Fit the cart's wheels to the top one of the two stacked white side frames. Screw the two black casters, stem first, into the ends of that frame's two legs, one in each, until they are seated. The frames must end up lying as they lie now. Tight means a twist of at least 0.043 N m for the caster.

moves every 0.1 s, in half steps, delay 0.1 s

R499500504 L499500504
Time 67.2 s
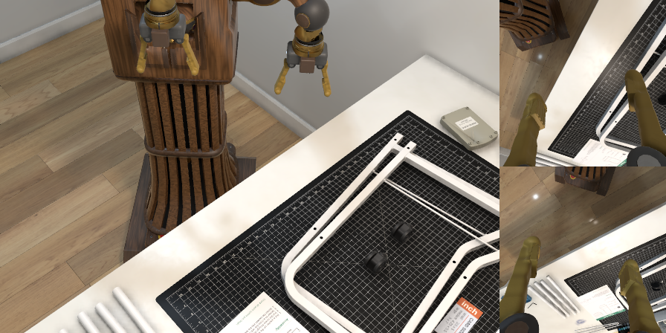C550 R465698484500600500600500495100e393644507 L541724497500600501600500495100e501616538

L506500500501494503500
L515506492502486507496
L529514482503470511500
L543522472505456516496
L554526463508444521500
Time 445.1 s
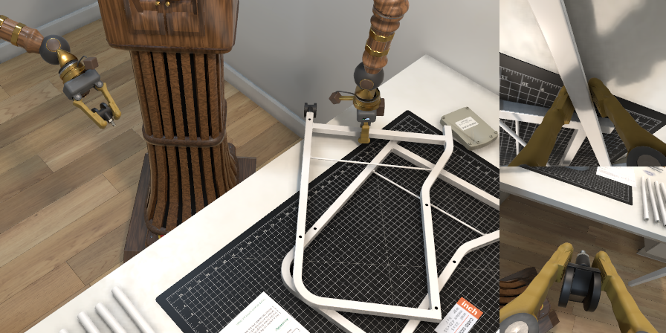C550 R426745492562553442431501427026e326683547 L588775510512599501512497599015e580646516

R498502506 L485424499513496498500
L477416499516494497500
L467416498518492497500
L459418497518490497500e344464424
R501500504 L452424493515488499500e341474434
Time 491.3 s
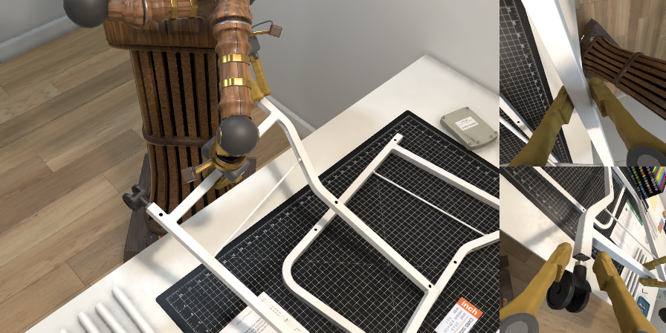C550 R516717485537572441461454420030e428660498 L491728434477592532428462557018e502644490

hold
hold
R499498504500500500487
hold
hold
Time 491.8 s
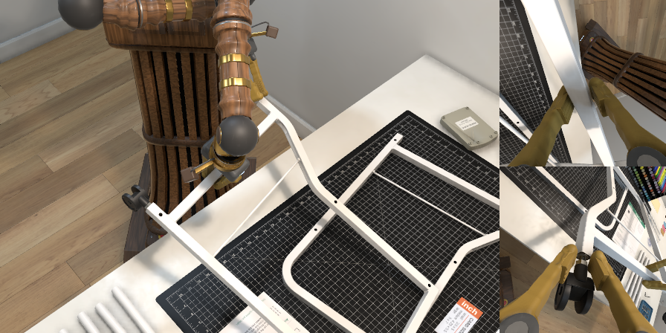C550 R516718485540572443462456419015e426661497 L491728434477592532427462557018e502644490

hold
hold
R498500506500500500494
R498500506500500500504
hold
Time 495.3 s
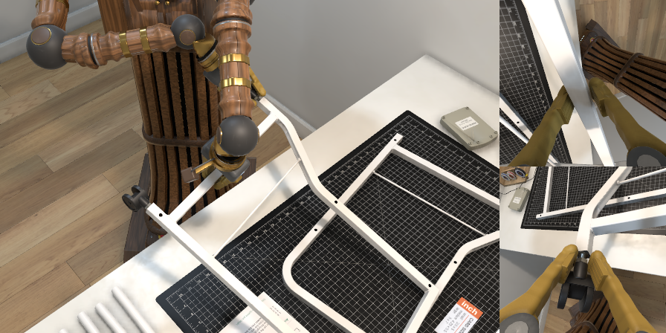C550 R515718484571569485435557450015e403687497 L491728434477592531427462557018e502644490

R497502501575542444500
R497504501574540446500
R497504503576540447500e476600568
R499504504577540445500
R498504506577540445500
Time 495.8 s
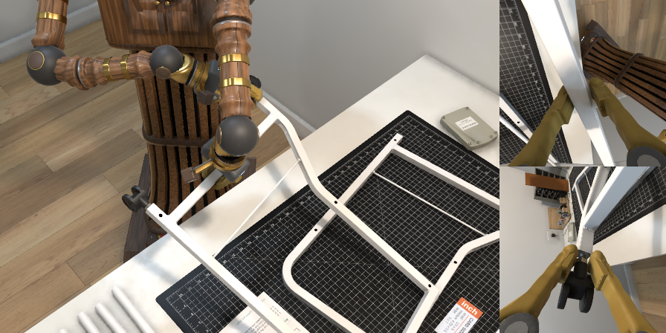C550 R514719484591540492462591513015e393709508 L491728434477592531427462557018e502644490

R500504506577540445500
R499504508576540447500
R499504508576540447500
R500504506577540445500
R500504506572538448515
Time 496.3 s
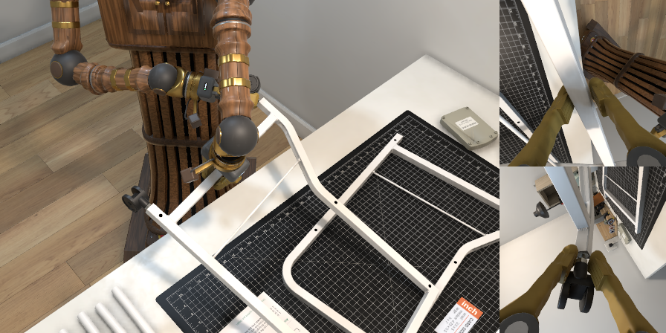C550 R514720484597508476511573568015e396732532 L491728434477592531427462557018e502644490

R498502506550526464500
R500500506525514481500
hold
R501496504497498503500
R502494507467482523500
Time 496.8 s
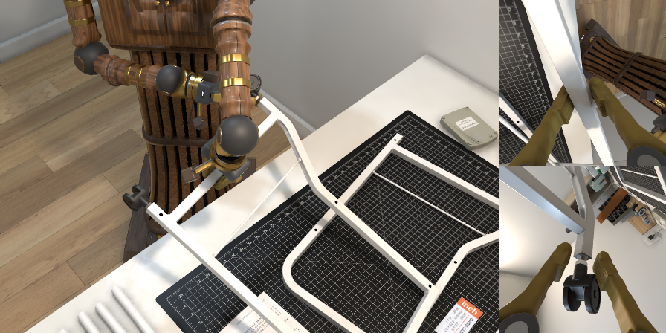C550 R514721484593496462535547581030e405740553 L491728434477592532427462557018e502644490

R499492508437466547500e432434346
R497494503415456563500e428404315
R497494503406450568500
R499494504404450570500
R499494504404450570500e488360355
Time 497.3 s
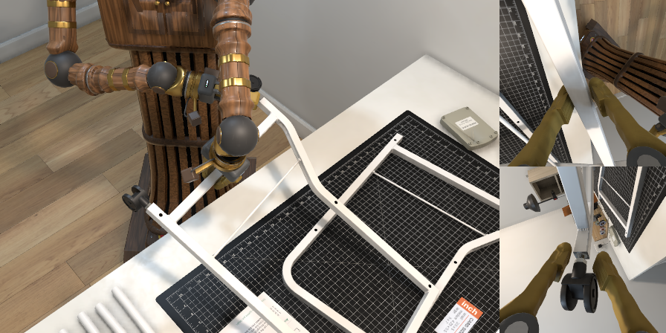C550 R514720484597519485490587548030e394728528 L491728434477592532427462557018e502644490

R500494506404450570500
R502494507406450570500
R502494507405450572500
R502494507405450572500
R502494507406452570500e564376451
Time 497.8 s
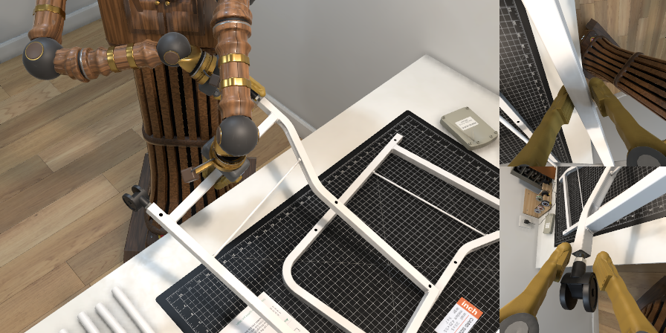C550 R514719484579560489440574469030e396699502 L491728434477592532427462557018e502644490

R502496507406452570500
R503496509406452570500
R502498507406452570500
R501498509406452568500
R501498509412454564500
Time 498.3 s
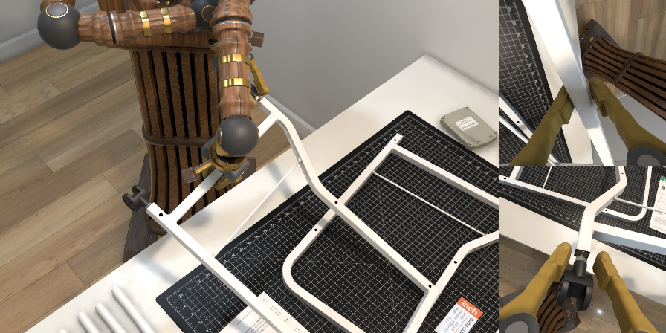C550 R515718485549577460443494418030e413671494 L491728434477592532427462557018e502644490

R502498507439468545500
hold
hold
hold
hold
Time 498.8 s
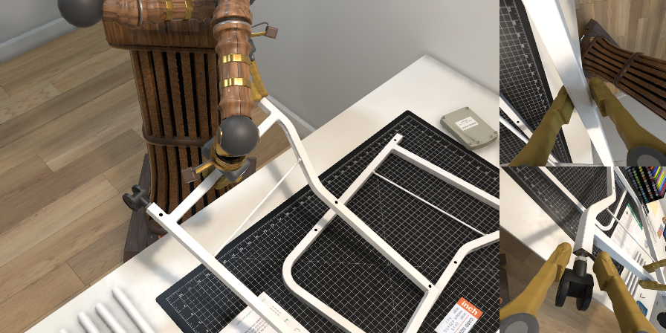C550 R515718485539571442465453419030e426659497 L491728434477592532427462557018e502644490

R503498505495500503492
R503498505492498506479
R503498505492498506500
R499498502
hold
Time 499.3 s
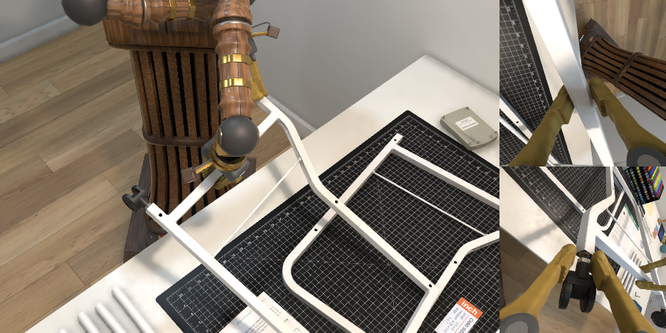C550 R516718486538570439466449421019e428659498 L491728434477592532427462557018e502644490

R499498502505500497500
R499498502527510481500
R498498499554524463500
R498500499571532449500
R496500499577538445500
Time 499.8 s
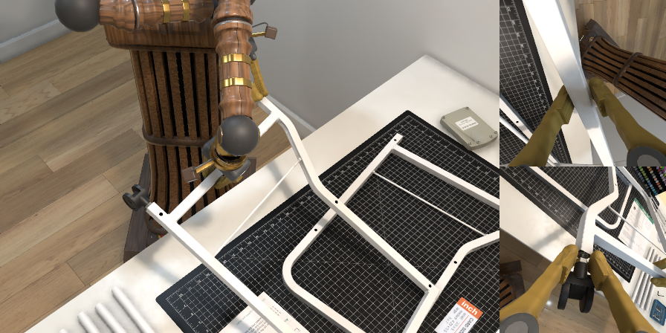C550 R516718485542575450453471417015e424662496 L491728434477592532427462557018e502644490

R498500499577540443494
R498498499577540443500e415602504
R496498499575542442500
R496500499575542442500 L502500520
R496502501575542444500
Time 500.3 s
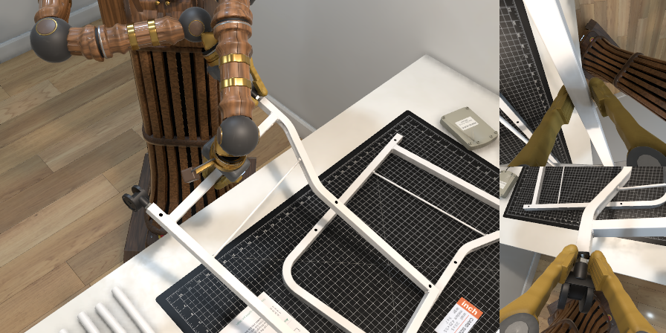C550 R515718484565573480433542439015e407681495 L491728434477592532427462557018e502644490

R496502501575542444500
R497502503577542443500
R497502503577542443500
R498504506577540443500e473604569
R498504506575540444500
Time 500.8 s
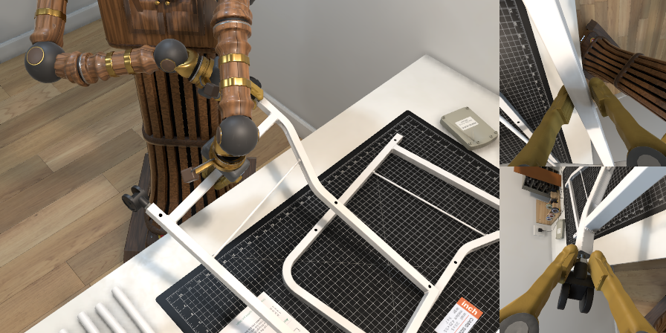C550 R515719484588547492453588499015e395704505 L491727434477592531427462557018e502644490

R498504508575540444500
R499504508577540445500
R499504508577540445500
R501504509577540445500
R501502509577540443500
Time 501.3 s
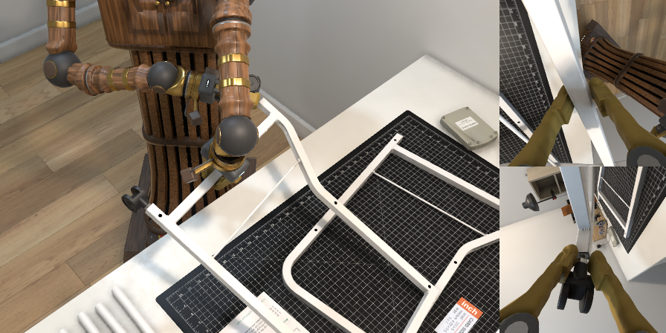C550 R514720484597510478506577563015e396731532 L491728434477592531427462557018e502644490

R501502509572538446515
R500502506550526464500
R502500507525512483500
R501498504
hold
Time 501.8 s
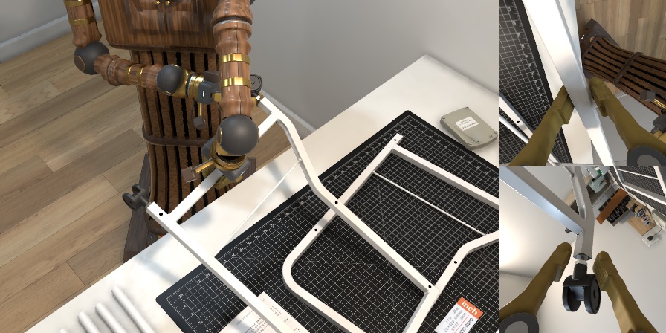C550 R514721484592497462535547581030e405740552 L491728434477592532427462557018e502644490

hold
R502496507500500500500
hold
hold
hold
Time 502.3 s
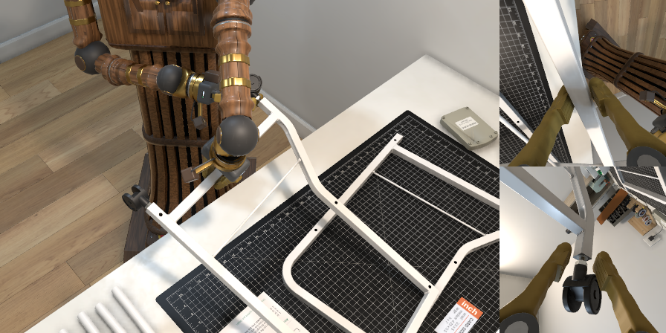C550 R514721484592497462535547581030e405740553 L491728434477592532427462557018e502644490

hold
R502494507
hold
R502494507
hold
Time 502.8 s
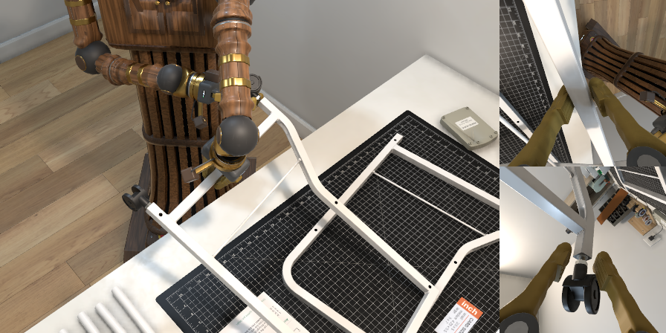C550 R515720484592497462535547581030e406740553 L491728434477592532427462557018e502644490

hold
R500496506
R500494506482490511500
R499492508451474535500e442454374
R496492505425460556500e424422324
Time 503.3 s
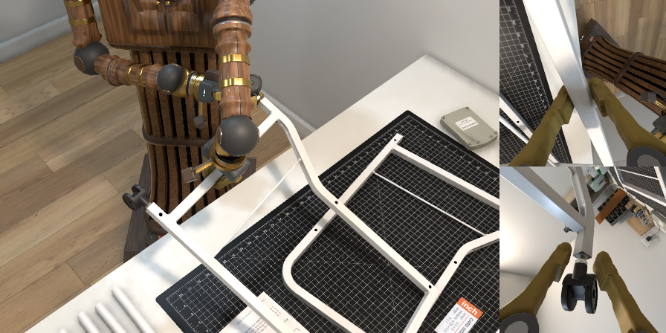C550 R515720485594498465531553579030e405740552 L491728434477592532427462557018e502644490

R497494503411454566500e431392311
R497494503406452568500
R499494504406450568500
R499494504408450571500
R499494504408450571500e516358385
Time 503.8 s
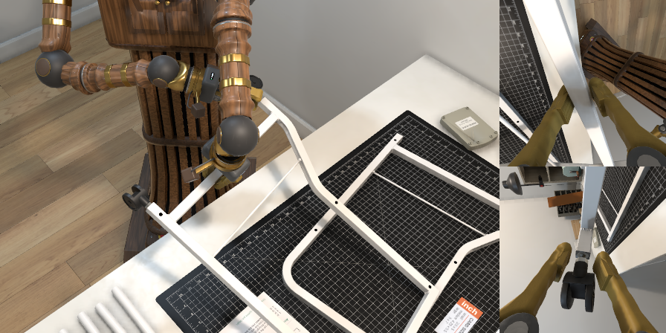C550 R515719484595531489473592527030e393720518 L491728434477592532427462557018e502644490

R501494504411454566500
R502496507422458559500
R502498507435466551500
R500498506449472540500
R500498506452474537500
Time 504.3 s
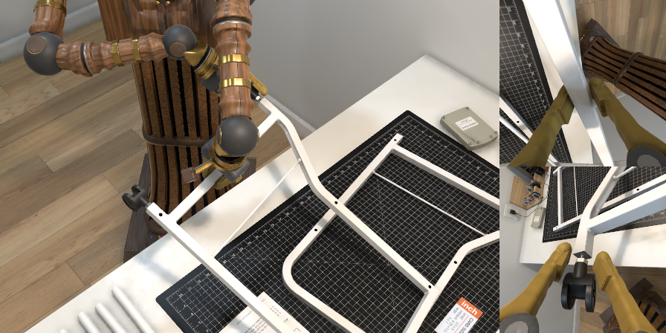C550 R515718484576564487437566461030e399694499 L491728434477592532427462557018e502644490

R502498507445472541500
R503496509433466550500
R503496509423460557500
R502498507428464552500
R500498506447474540500
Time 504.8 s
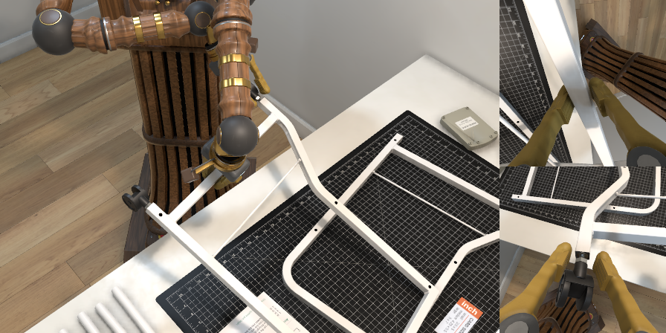C550 R515718485553577465439507421030e413671494 L491728434477592532427462557018e502644490

R501498504469484524500
R501498504482490515500
R501500504488492511500
R500500506489494509500
R500498506486494510500
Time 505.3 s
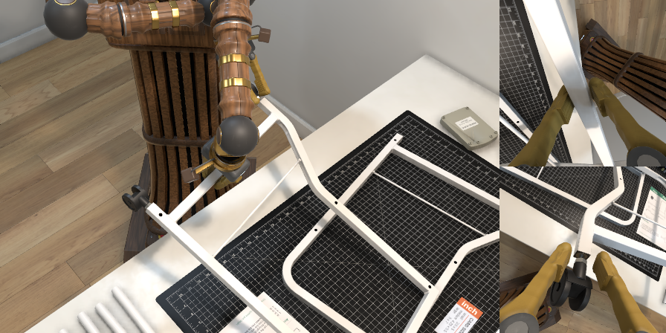C550 R516718485547577457446486417030e418666495 L491728434477592532427462557018e502644490

R500498506484492512500
R500500506472486520500e518486504
R500500506453476533500
R500500506450476536500
R502496507467484525500
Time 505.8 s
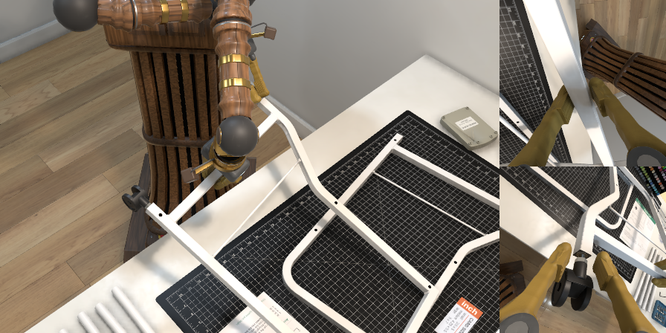C550 R516718485540573445460460418030e423661496 L491728434477592532427462557018e502644490

hold
hold
hold
hold
hold
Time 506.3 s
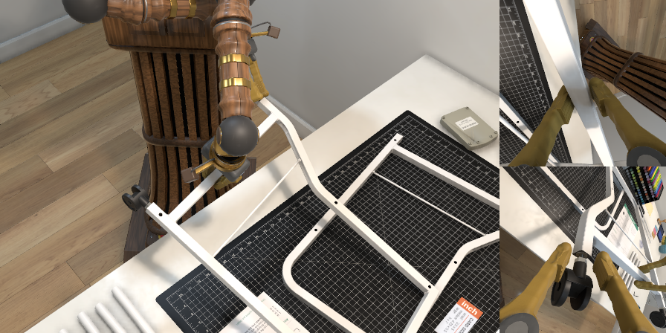C550 R516718485537570440467449420030e428658498 L491728434477592532427462557018e502644490

R499500504
hold
R499502504
hold
R499500504
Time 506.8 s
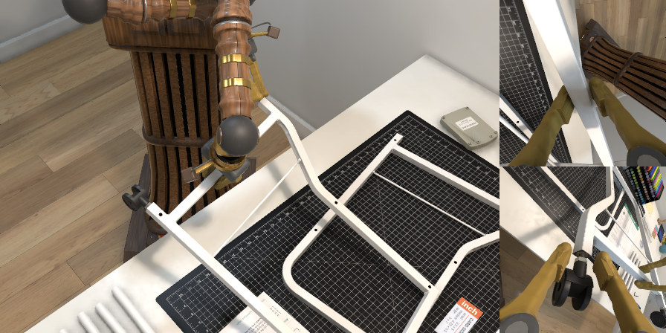C550 R516718485537570440467449420030e428658498 L491728434477592532427462557018e502644490

hold
hold
hold
R501498504500498500492
R503498503501498498479
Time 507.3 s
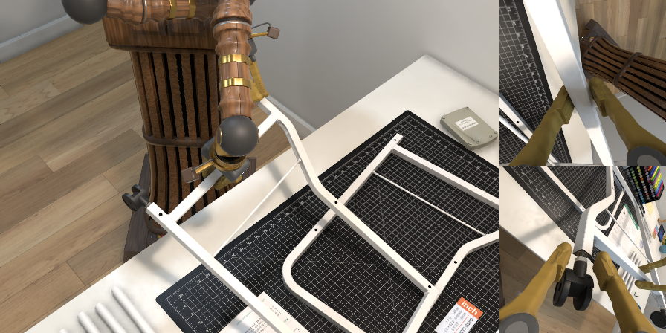C550 R516718485537570440467449420030e428658498 L491728434477592532427462557018e502644490

hold
hold
hold
R499498504505502497500
R499498502525514481500
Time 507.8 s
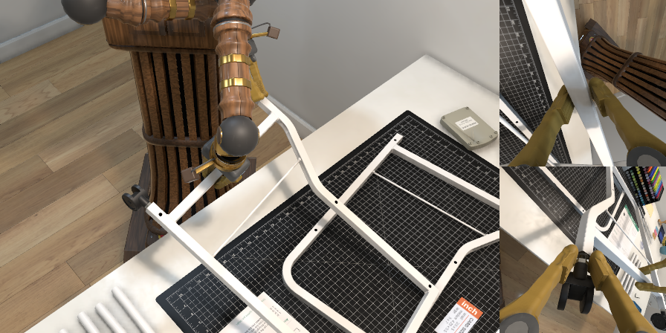C550 R516718485539570440467450420015e428658498 L491728435477592532427462557018e502644490

R499498502550526464494
R498498499569536449500
R496498499575538444504
R496500499577540443500
R496500499577540443500
